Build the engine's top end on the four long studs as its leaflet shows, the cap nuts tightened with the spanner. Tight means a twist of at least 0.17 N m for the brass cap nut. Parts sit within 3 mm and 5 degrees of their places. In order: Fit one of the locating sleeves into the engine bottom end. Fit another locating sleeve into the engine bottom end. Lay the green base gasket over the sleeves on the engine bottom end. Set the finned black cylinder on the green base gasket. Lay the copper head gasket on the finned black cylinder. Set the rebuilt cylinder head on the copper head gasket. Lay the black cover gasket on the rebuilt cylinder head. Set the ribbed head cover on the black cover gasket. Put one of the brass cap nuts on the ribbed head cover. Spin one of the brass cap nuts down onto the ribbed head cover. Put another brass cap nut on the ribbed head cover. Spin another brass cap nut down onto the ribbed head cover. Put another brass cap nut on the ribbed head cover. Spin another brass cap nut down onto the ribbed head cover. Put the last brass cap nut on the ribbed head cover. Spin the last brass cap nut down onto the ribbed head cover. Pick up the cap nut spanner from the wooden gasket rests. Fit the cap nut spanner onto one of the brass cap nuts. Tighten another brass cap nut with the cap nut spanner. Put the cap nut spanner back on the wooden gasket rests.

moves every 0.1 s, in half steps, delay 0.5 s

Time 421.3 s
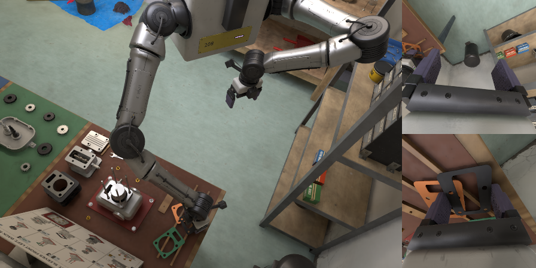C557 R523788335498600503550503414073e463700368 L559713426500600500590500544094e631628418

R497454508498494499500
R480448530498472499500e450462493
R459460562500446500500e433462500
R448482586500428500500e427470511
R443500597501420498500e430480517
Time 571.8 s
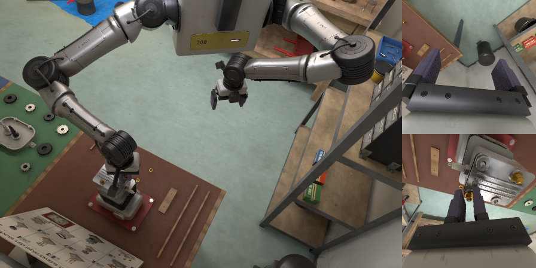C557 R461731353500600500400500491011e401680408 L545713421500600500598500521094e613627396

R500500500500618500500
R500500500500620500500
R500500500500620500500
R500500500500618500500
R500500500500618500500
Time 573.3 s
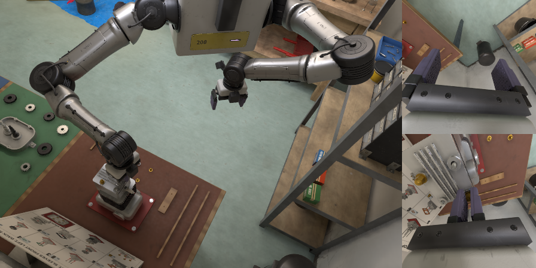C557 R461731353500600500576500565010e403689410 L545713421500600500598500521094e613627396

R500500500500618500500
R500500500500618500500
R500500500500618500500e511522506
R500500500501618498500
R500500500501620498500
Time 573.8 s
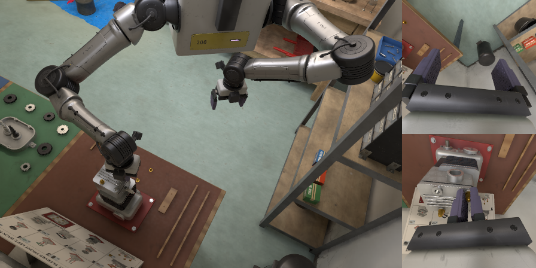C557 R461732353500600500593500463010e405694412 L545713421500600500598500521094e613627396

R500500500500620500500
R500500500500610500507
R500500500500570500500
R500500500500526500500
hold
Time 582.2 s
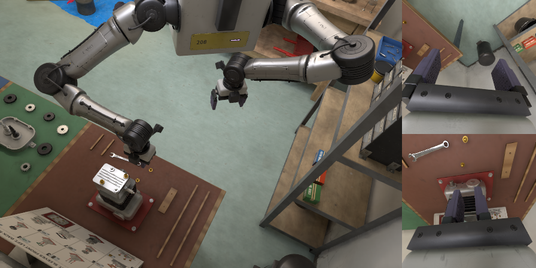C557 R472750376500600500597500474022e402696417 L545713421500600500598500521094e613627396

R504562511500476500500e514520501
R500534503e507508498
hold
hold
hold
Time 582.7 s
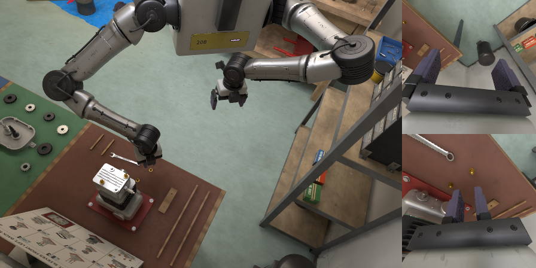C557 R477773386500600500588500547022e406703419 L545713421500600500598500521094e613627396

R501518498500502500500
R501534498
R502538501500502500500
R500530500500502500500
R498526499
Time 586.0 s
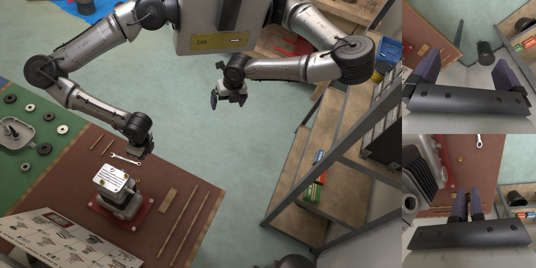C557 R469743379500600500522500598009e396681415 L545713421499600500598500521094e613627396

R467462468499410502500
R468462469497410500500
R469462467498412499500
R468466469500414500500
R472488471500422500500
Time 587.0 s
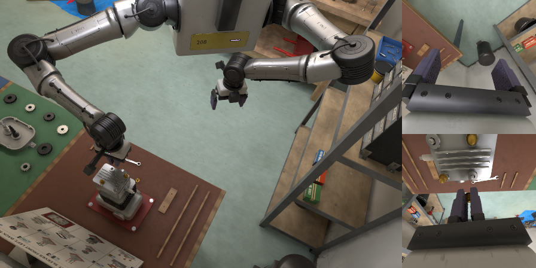C557 R451723362500600500402500518009e392668417 L545713420500600500598500521094e613627396

R500500500
hold
hold
R502502501501498498500
R502506501
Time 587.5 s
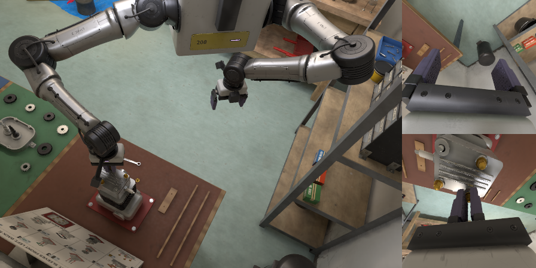C557 R449730359500600500400500495009e392669417 L545713421500600500598500521094e613627396

R500510500
R500510500
hold
R500504500500508500500
R500504500500550500500e498492499
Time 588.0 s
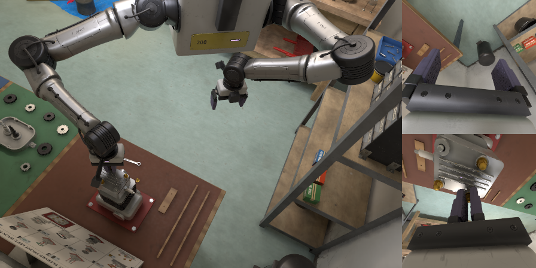C557 R449730359501600500400501494009e392670417 L545713421500600500598500521094e613627396

R500504500500594500500
R500504500500614500500
R500504500500618500500
R500504500500620500500
R500504500500622500500
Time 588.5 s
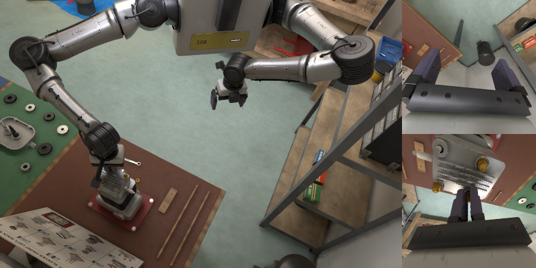C557 R449731360501600500400501509009e392669416 L545713421500600500598500521094e613627396

R500504500500620500500
R500504500500620500500
R500504500500620500500
R499504502501620498500
R499504502501620498500
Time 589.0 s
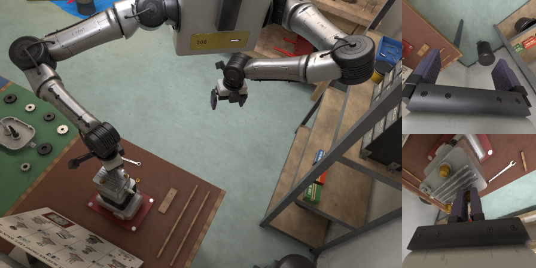C557 R449731360500600499460501592009e392670417 L545713421500600500598500521094e613627396

R499504502500620500500
R499504502502620501500
R499504502503620500500
R499504502501620498500e500500500
R499504502500620500500
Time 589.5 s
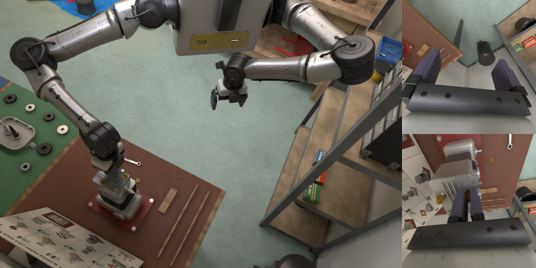C557 R449731359500600499563500578009e392671417 L545713420500600500598500521094e613627396

R499504502500622500500
R499504502500622500500
R499504502500620500500
R499504502501620498500
R500504500501620498500
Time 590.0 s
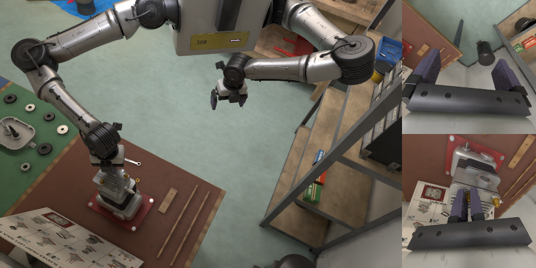C557 R449731359500600500598500481009e393672417 L545713420500600500598500521094e613627396

R500504500500620500500
R500504500500620500500e500500500
R499504502500612500500
R499504502500572500500
R500504500500528500500
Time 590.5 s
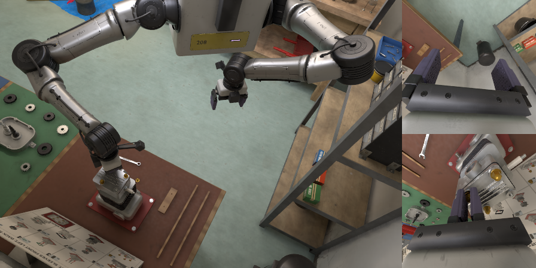C557 R449731359500600500528500404009e393674418 L545713420500600500598500521094e613627396

hold
hold
R500504500500500500510
R500504500502500501508
hold
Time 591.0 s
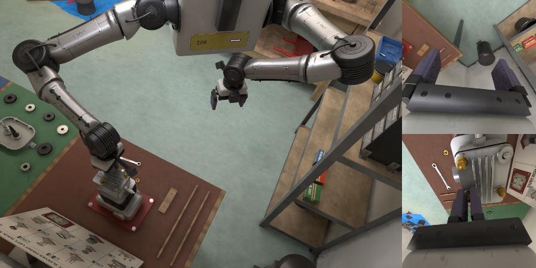C557 R449731360500600500455500411009e393674418 L545713421500600500598500521094e613627396

hold
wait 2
R499500502500494500500
R500498500500452500500
R500498500500408500500
R501498498500386500500
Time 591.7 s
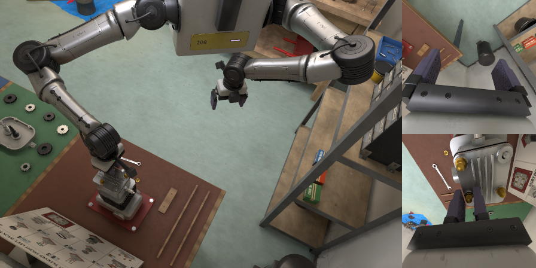C557 R449732359500600500455500411017e393675418 L545713421500600500598500521094e613627396

R500496500500382500500
R500496500500382500500
R500498500500382500500
R500500500500380500500
R500500500500382500500
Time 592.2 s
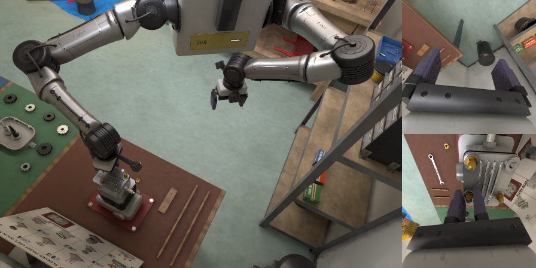C557 R449732360500600500497500400017e393674417 L545713421500600500598500521094e613627396

R500498500500382500500
R500498500500382500500
R500500500500380500500e501490496
R500502500500382500500
R498500499500382500500
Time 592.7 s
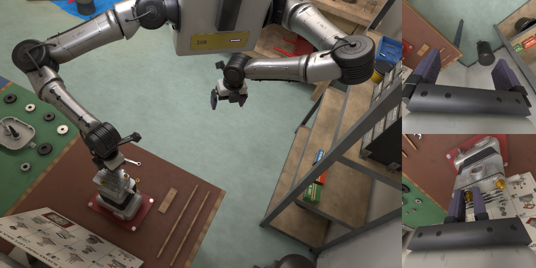C557 R449731360500600500588500452017e393673417 L545713421500600500598500521094e613627396

R500500500500382500500
R500500500500380500500
R500500500500380500500
R500500500500382500500
R500500500500382500500
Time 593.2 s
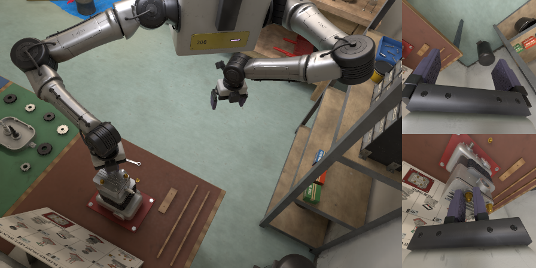C557 R449731359500600500584500555017e392671417 L545713420500600500598500521094e613627396

R500500500500382500500
R500500500500382500500
R500500500498382499500
R500500500498382499500
R500500500500380500500e502492494
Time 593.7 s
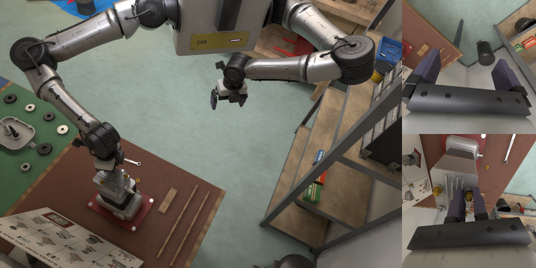C557 R449731359500600500489500599017e392671417 L545713421500600500598500521094e613627396

R501500498499388502492
R501500498500430500500
R499500502500474500500
hold
hold
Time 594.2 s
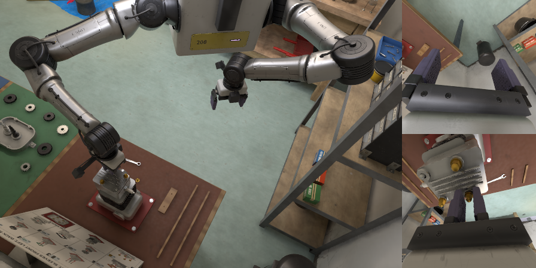C557 R449731360501600500407501537017e392670416 L545713421500600500598500521094e613627396

R500500500
hold
hold
R500500500500548500500
R500500500500598500500
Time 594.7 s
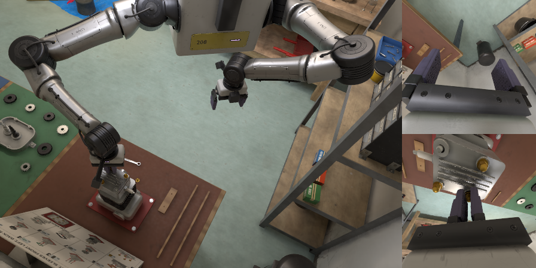C557 R449731359500600500400500495010e392669416 L545713421500600500598500521094e613627396

R500500500500618500500
R500500500500618500500
R500500500500620500500
R500500500501620498500
R500500500501618498500
R500500500500618500500
R500500500500618500500e501498498
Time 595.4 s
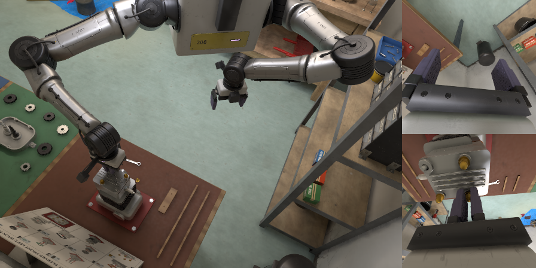C557 R449731359500600500419500558010e392670417 L545713421500600500598500521094e613627396

R500500500500618500500
R500500500500620500500
R500500500500620500500
R501500498501618498500
R501500498501618498500
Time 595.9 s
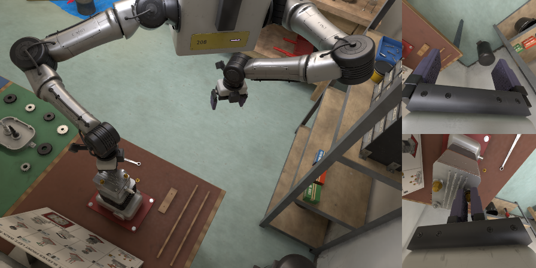C557 R449731360500600499514501599010e392671417 L545713421500600500598500521094e613627396

R500500500500620500500
R500500500500620500500
R500502500500618500500
R500502500500618500500e501502498
R500502500500618500500
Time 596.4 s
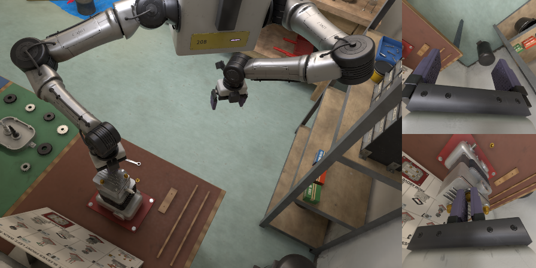C557 R449731360500600500594500533010e393672417 L545713421500600500598500521094e612627396

R500502500500618500500
R500502500500618500500
R500502500500620500500
R500502500500620500500
R500502500500610500507
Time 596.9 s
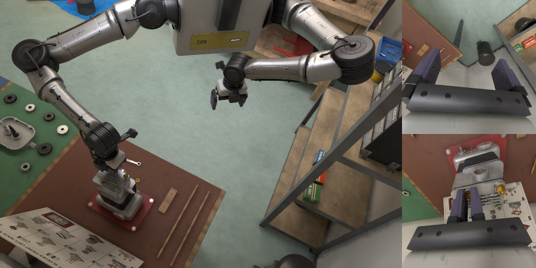C557 R449731360500600500573500431010e393673417 L545713421500600500598500521094e613627396

R500502500500570500500e498494499
hold
R498498499498504499500
R500498500500492500500
R500500500500452500500
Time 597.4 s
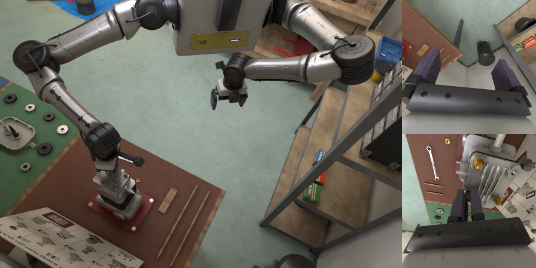C557 R449731359500600500473500404010e393675418 L545713421500600500598500521094e613627396

R501500498500408500500
R500500500500384500500
R500500500500380500500
R500500500500382500500
R500500500500382500500
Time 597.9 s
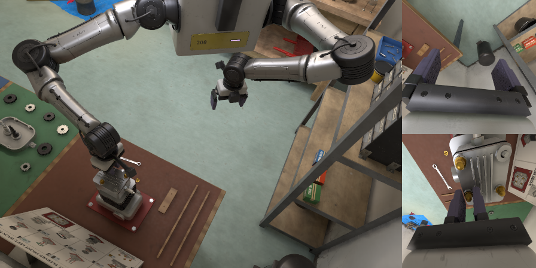C557 R449731360500600500459500409017e393674417 L545713421500600500598500521094e613627396

R500500500500382500500
R500500500500382500500
R500500500500382500500
R500500500500380500500
R500500500500380500500
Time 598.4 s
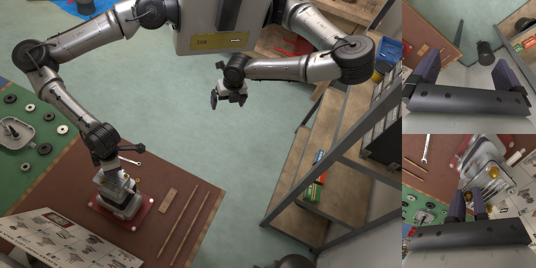C557 R449731359500600500558500419017e393673417 L545713421500600500598500521094e613627396

R500500500500382500500
R500500500500382500500
R500500500500382500500
R500500500500382500500e498490499
R500500500500380500500
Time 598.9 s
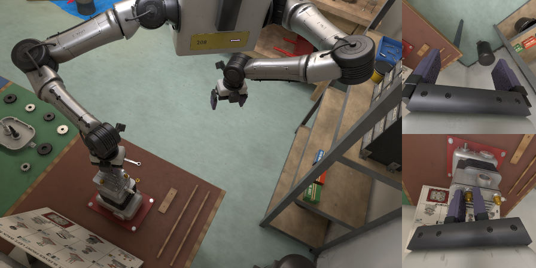C557 R449731359500600500599500514017e393672417 L545713421500600500598500521094e613627396

R498500499500380500500
R500500500500382500500
R500500500498382499500
R500500500498382499500
R500500500500382500500
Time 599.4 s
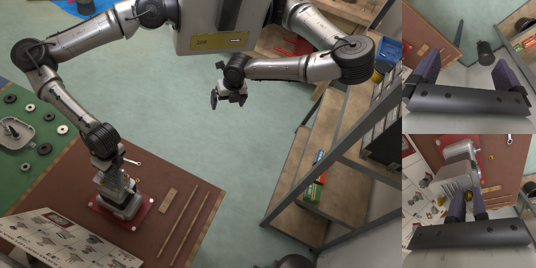C557 R449731359500600500533500594017e393671417 L545713421500600500598500521094e612627396

R500500500499380502500
R500500500500380500500
R500500500500390500492
R500500500500430500500
hold
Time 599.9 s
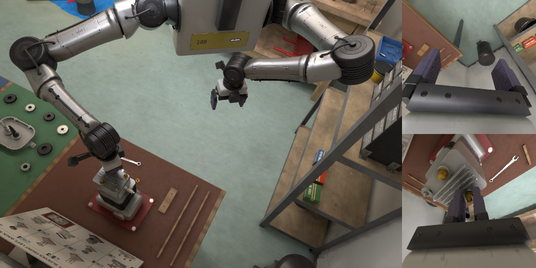C557 R449731359501600500432500573017e392670416 L545713421500600500598500521094e612627396

hold
hold
hold
hold
hold
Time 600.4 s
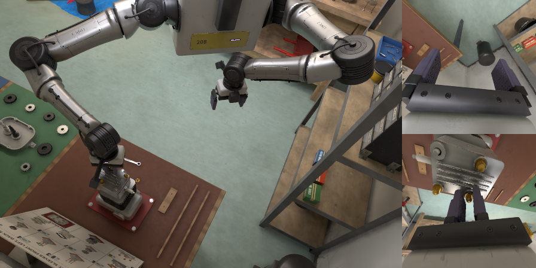C557 R449731359500600500400500496016e392670416 L545713421500600500598500521094e612627396

R500500500500548500500
R500500500500596500500
R500500500500616500500e497494500
R500500500500618500500
R500500500500620500500
R500500500500620500500
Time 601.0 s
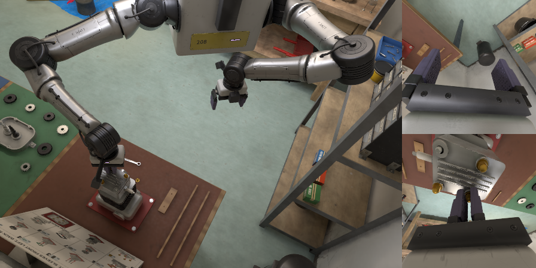C557 R449731359500600500400500509010e392670416 L545713421500600500598500521094e612627396

R500500500500618500500
R500500500500618500500
R501500498500618500500
R501500498500618500500
R501500498501620498500
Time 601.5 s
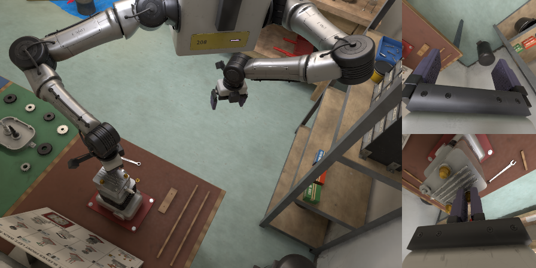C557 R449731359500600500461500592010e392670417 L545713421500600500598500521094e613627396

R501500498501620498500
R501500498500618500500
R501500498500618500500
R501500498500618500500
R501500498500618500500e501500498
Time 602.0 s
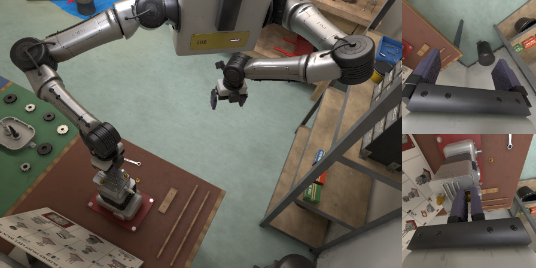C557 R449731360500600500564500577010e392671417 L545713421500600500598500521094e613627396

R501500498500620500500
R501500498500620500500
R498500499500618500500
R498500499500618500500
R498500499500618500500
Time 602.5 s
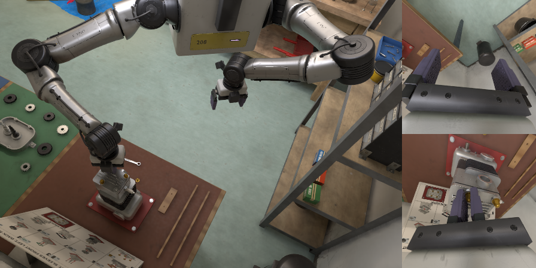C557 R449731360500600500598500479010e393673417 L545713421500600500598500521094e613627396

R500500500500618500500
R500500500500618500500
R500500500500612500507e500498500
R500500500500570500500
R500500500500526500500
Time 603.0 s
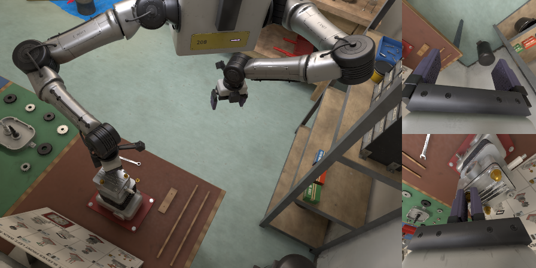C557 R449731360500600501527501404010e393674417 L545713421500600500598500521094e613627396

hold
R500500500500492500500
R500500500500452500500
R500500500499408502500
R500500500499386502500
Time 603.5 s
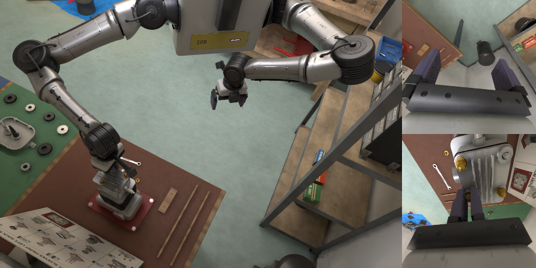C557 R449731359501600500454501411017e393674418 L545713421500600500598500521094e612627396

R500500500500382500500
R500500500500380500500
R498500499500380500500
R500500500500382500500
R500500500500382500500
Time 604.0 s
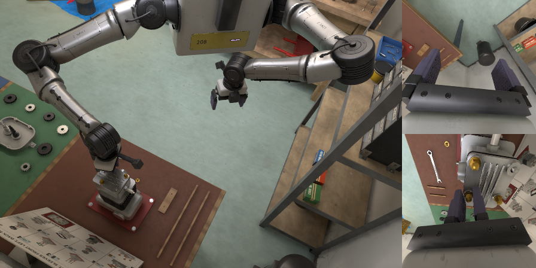C557 R449732360500600500507500400017e393674417 L545713421500600500598500521094e612627396

R500500500500382500500
R500500500500382500500
R500500500500380500500
R500500500500382500500
R500500500500382500500e497488498
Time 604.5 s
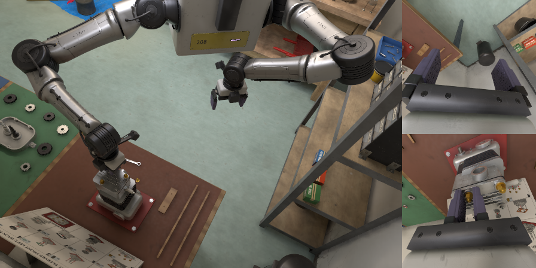C557 R449732359500600500592500461017e393673417 L545713421500600500598500521094e612627396

R500500500500382500500
R500498500500380500500
R500500500500382500500
R500500500500382500500
R500500500498382499500
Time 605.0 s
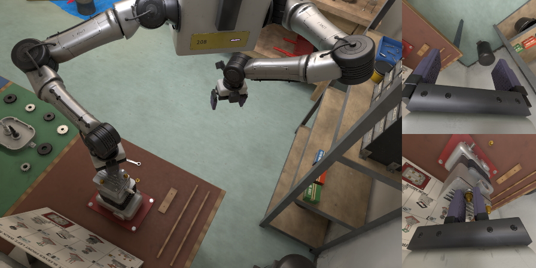C557 R449732359500600500577500563017e393672417 L545713421500600500598500521094e613627396

R500500500498380499500
R500500500499380502500
R500500500499382502500
R500500500500382500500
R500500500500382500500
